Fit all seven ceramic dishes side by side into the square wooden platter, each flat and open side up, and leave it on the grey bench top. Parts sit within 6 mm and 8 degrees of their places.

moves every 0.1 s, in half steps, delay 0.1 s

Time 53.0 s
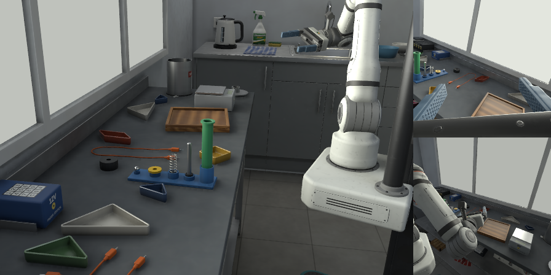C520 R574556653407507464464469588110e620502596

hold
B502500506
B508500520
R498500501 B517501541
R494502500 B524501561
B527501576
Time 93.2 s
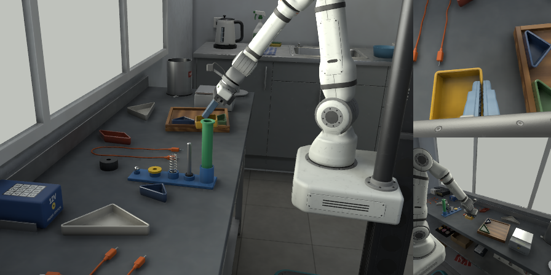C520 R497619617444583502506501600003e584501584

R499500560506540498500
R499500562504538500500
R499500562505538502500
R500500564506538504500
R501502566505538507500
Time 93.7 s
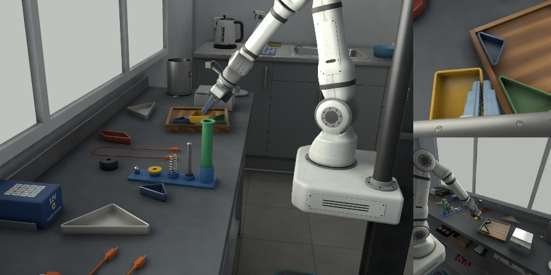C520 R497619633448582525539497592003e580502586

R501500572505538509500
R500502581504538511500
R499504584504534511500
R498506582502526512500
R500506568501518508500
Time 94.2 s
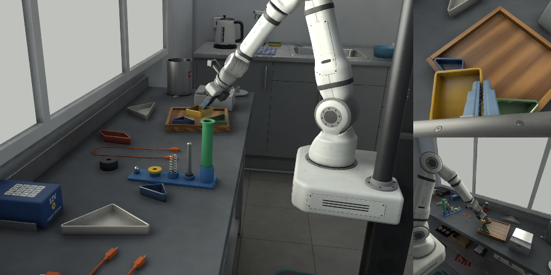C520 R497620653453577543566498575003e574504593

R499506549501512504500
R500506528501506502500
hold
hold
hold
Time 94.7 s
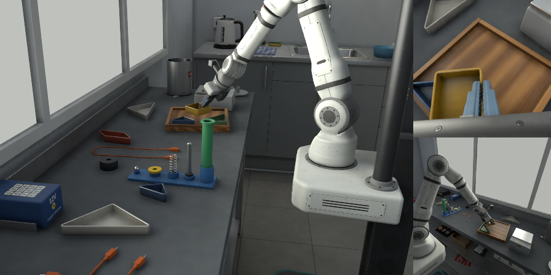C520 R496621662454576547571500570003e572506597

hold
R500506500
R500512500
R498518501
R498520501
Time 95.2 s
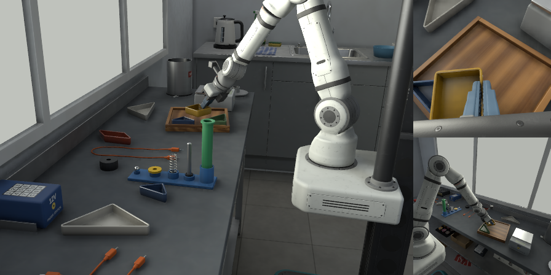C520 R496623661454576546571500571003e571506598

R499522498
R501522497
R502522499
R500520500
R499518496
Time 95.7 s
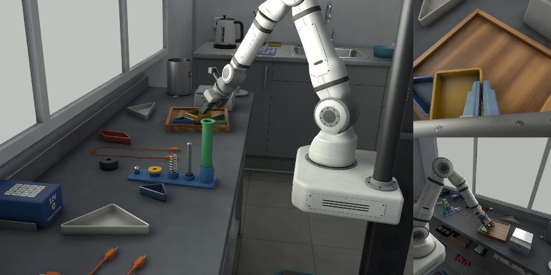C520 R496629661454576546571500570003e567509601

R500514494
R500508494
R501506497
hold
R500502500
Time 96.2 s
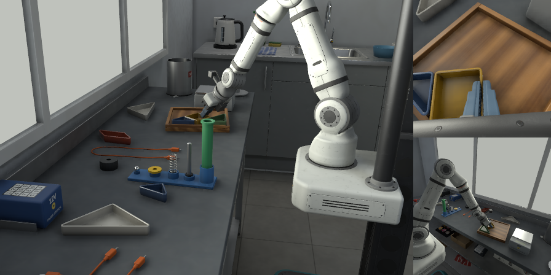C520 R496631660454575546571500571003e565510602

hold
hold
R500502500499500498518
hold
hold
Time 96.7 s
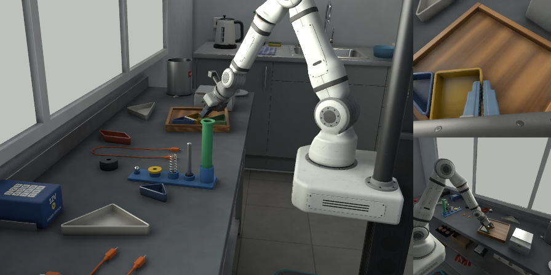C520 R496632660454576546571500570011e565510602

hold
hold
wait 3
R500490500
R498478501
R492464503501502502500
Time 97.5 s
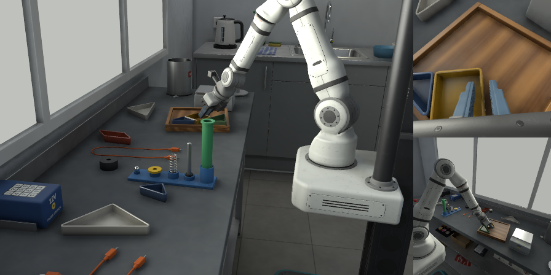C520 R496630660454576546571500570021e566509601

R486458507501504502500
R473462514500508504500
R461468521500510506500
R456480525500512506500
R456486525500514506500
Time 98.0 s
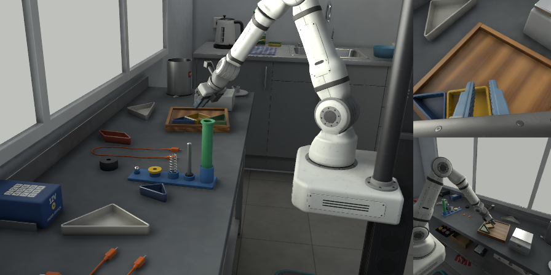C520 R489622664455574550576502565021e566509599

R458490524500516506500
R458492524502518506500
R460494523503518503500
R460494523503520501500
R460496523500522500500
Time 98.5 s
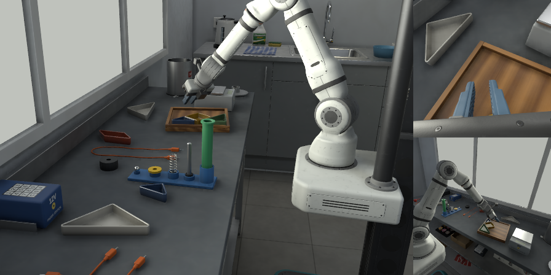C520 R478620670461572557585504553021e558513601

R460498523497522499500
R460500525497524497500
R458498526496526495500
R455500527493528494500
R450502527489530493500
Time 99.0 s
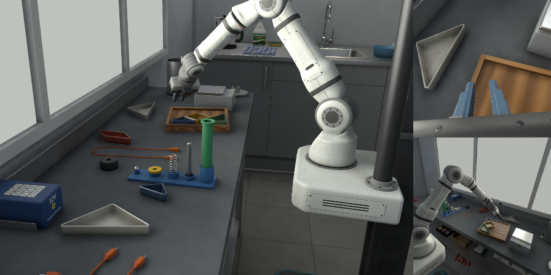C520 R468620677476575562594502534021e547520604

R445504531487532494500
R439504531485532495500
R439506531485530495500
R441506530486526497500
R443508530489522498500
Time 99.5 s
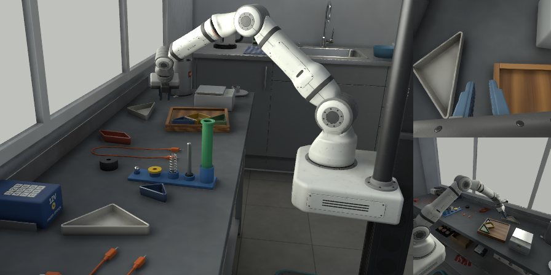C520 R453621684496583555600499508021e532537611

R444508527491518499500
R451508524494514500500
R461506521496510501500
R471506515499508503500
R480504509499504503500
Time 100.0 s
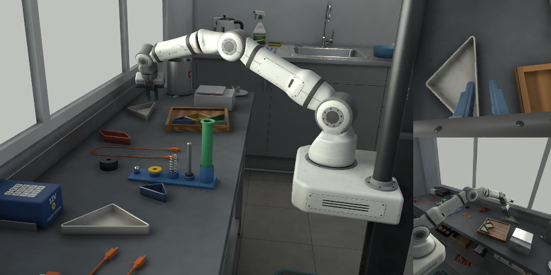C520 R442624690503586550600499496021e521557617

R491502503
hold
hold
hold
hold
R499518509
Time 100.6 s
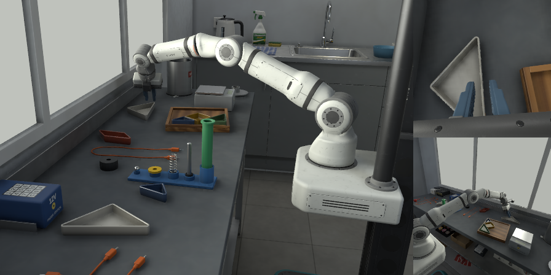C520 R440624690503587550600500495021e520559618

R499538515
R498556518
R499554515
R502540510
R502526506
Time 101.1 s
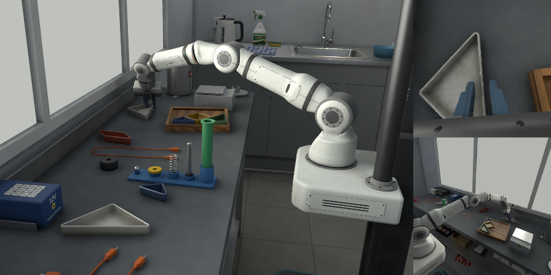C520 R440635694503587550600500495021e519566620

R501510502
hold
hold
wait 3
R500500500500500500479
hold
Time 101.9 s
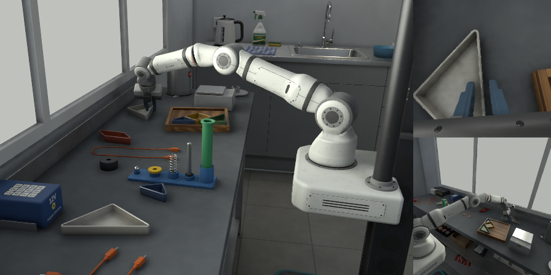C520 R440637694503587550600500495021e519567620

hold
hold
hold
hold
R502490499501498502500
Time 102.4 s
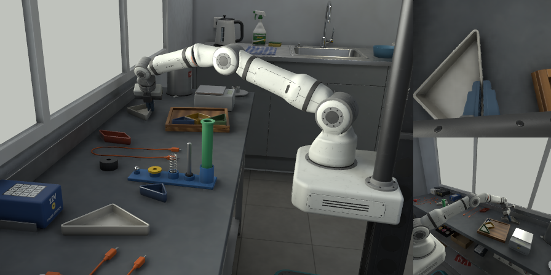C520 R440637694503587550600500495003e519567620

R503474501501494502500
R502458499501486502500
R497454499504476499500
R495460498508468499500
R496464500513464500500
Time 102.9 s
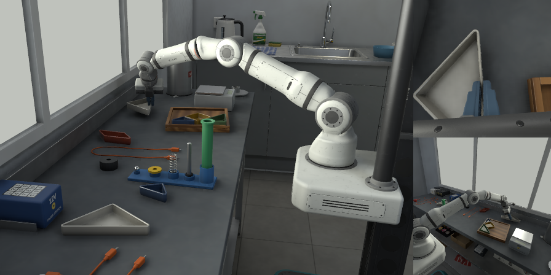C520 R440629694495585552599499511003e522557619

R498466501515464501500
R500468500518464502500
R497474499520464503500
R499474498521464505500
R499476498521466505500
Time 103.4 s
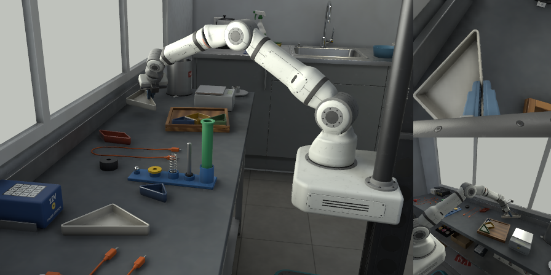C520 R439622694475576560591497541003e529543616

R499476496519466506500
R498478494517464506500
R498478494515462507500
R500480494513462506500
R501482491511462507500
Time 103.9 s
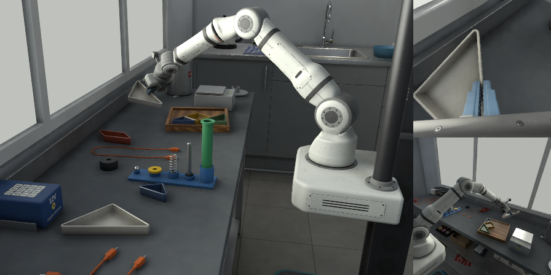C520 R439617693452565559574493567003e537534615

R502484489509462507500
R504486488507460506500
R502486489506460504500
R504488488503460503500
R505488485500460500500
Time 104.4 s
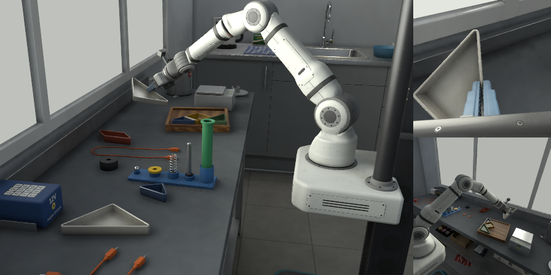C520 R439614690432559542547492588003e543530618

R508488486499460498500
R508490486500460496500
R510494486500458494500
R511496483499460492500
R513496484498460490500
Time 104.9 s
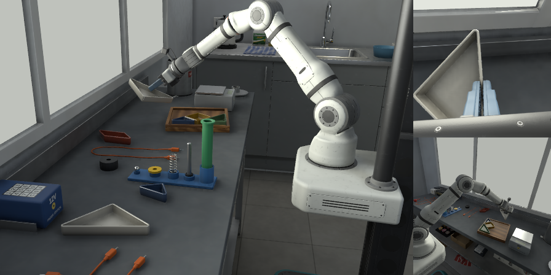C520 R441612686424563515513491599003e547530623

R513496483500462489500
R514498486500462487500
R515500484501462485500
R516500486500462483500
R516498486501464485500
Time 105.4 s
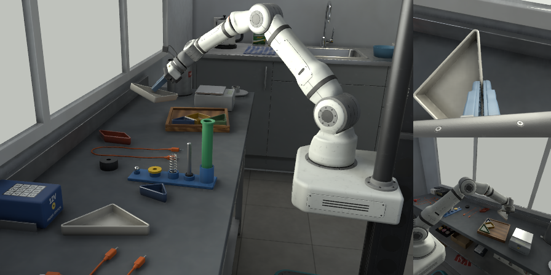C520 R445612682431572491478491597003e547534627

R516500486501464485500
R518502485503462484500
R518502485503462484500
R520502484503462486500
R520502484503462486500
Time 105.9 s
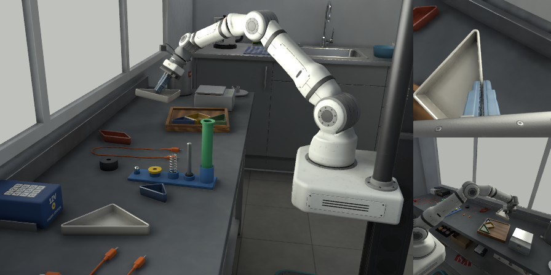C520 R449613678448581472447494584003e544540631

R520502484502462489500
R518502485502462489500
R520504484501460491500
R520504484502460493500
R520504486500460496500
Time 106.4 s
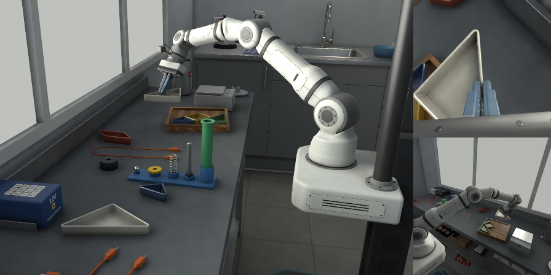C520 R454614674467585460421498561003e540548634

R520504486500460496500
R522506485500460496500
R522508485501460497500
R524510485502460499500
R524512485500460500500
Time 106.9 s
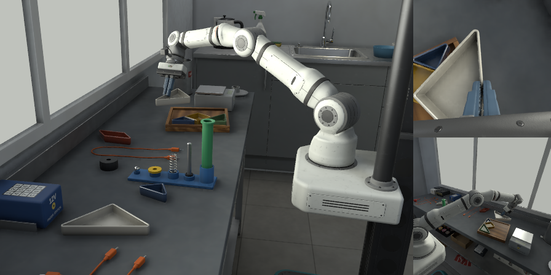C520 R459616671485587452404500530003e536555636

R524516483500462500500
R520518484499466498500
R518516485499472498500
R516518490500480500500
R512516493500488500500
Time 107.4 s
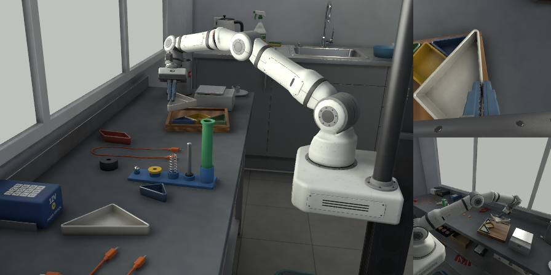C520 R464620668498587450400500504003e534557635

hold
R502500499
hold
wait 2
R499504498499500498500
R499512496
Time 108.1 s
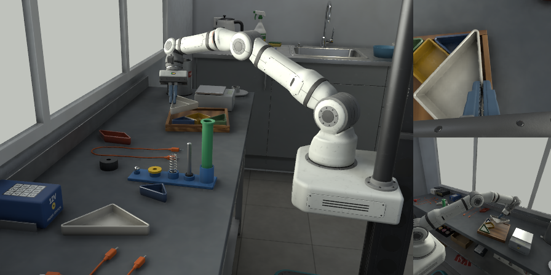C520 R465622667499587450400500501003e534557635

R499518496
R500520500
R501520502
R500522500
R502522499
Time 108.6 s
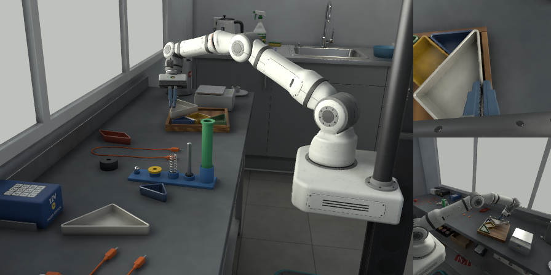C520 R464627667500586450400500500003e533559635

R501520497
R498516494
R496510489
R497508491
R499506496
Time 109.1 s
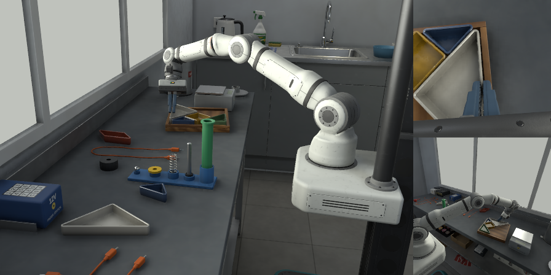C520 R464631665500586450400500501003e532559635

hold
hold
hold
R502500499500500500518
hold
hold
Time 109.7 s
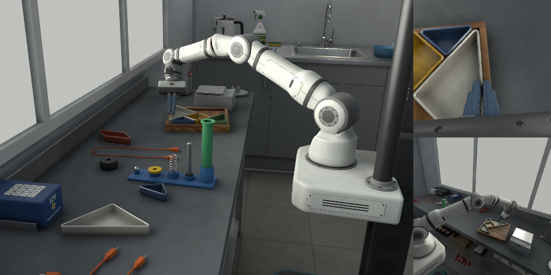C520 R464632665500586449400500500003e532560635

R500500500
hold
hold
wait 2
R499478498501500502500
R500456496
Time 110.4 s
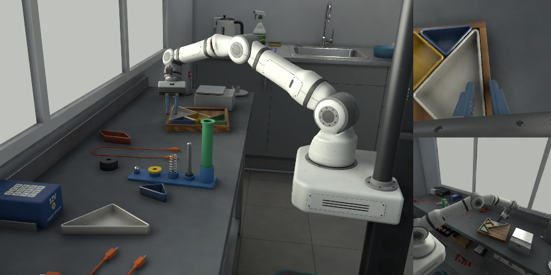C520 R464631665500586449400500500021e532559635

R499426492501502504500
R498414482501506504500
R494406462501508502500
R492408437498508501500
R488424415494506500500
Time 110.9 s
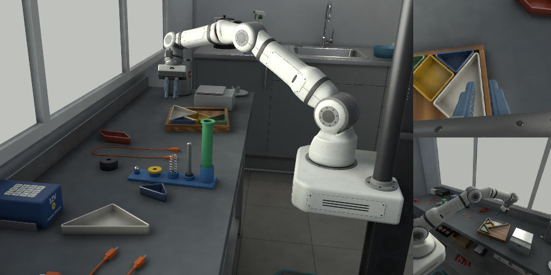C520 R463610657496587450400498505021e536545628

R489442402493506498500
R488462392491508499500
R486474386491510499500
R485484384490512497500
R485492384492512496500
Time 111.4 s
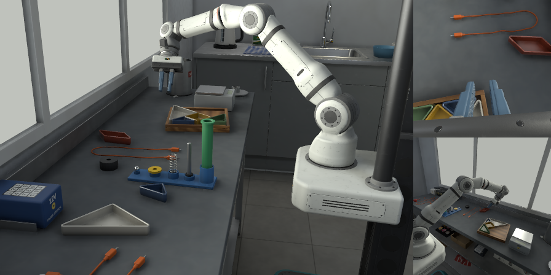C520 R459601630493583445401500513021e540530614

R485496384493514498500
R485498384494514500500
R484498382494514502500
R484498382494514502500
R485498384494516502500
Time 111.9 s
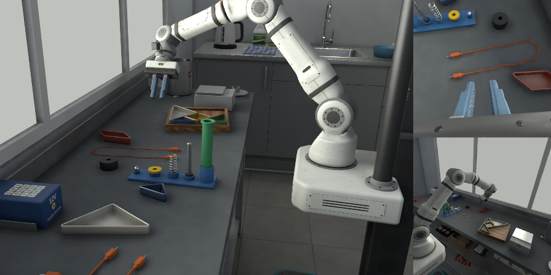C520 R456600601486580442403501525021e544521600

R483498385495516504500
R483498385495516504500
R483498385493514505500
R483498385493514505500
R483498385493516505500
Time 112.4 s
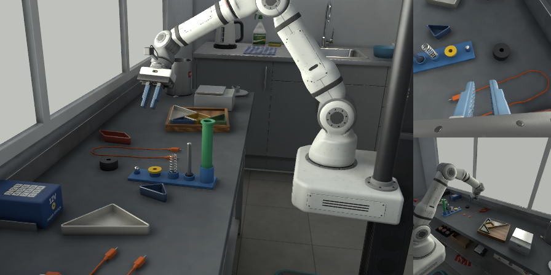C520 R452600572476577441407500538021e548515587

R484496382493516505500
R485496384491514505500
R483498385491514505500
R483498385491514505500
R483496385491512505500
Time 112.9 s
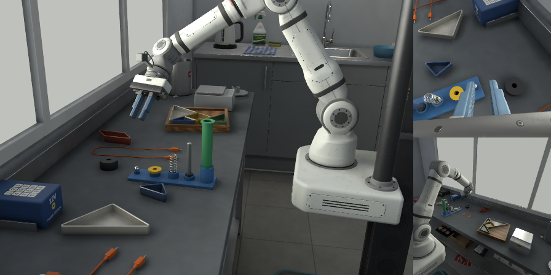C520 R447600542465572440413499550021e550513575

R483496385492512507500
R483498385492512507500
R485500384492512507500
R485504384491510505500
R485510384493508505500
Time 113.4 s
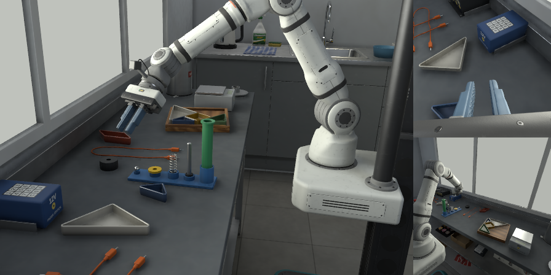C520 R444600513455566440419498558021e549514564

R484520387493508505500
R485530390495508504500
R487550400496508501500
R489566412499508498500
R492576439500510496500
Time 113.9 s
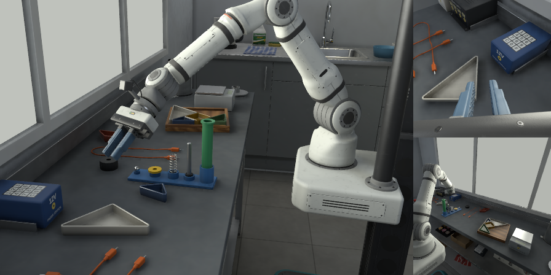C520 R440610486450564441423499564021e542522550

R495572463502510495500
R496560484504508494500
R497542492503506497500
R499520498
hold
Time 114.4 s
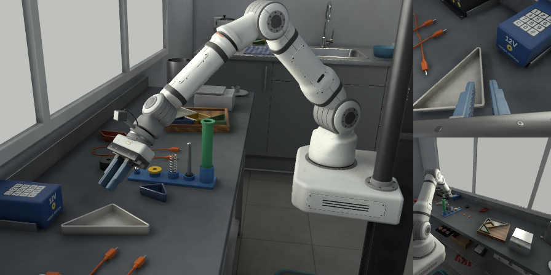C520 R439624481449567446427500569021e537528544

hold
R500500500
hold
hold
R489516487
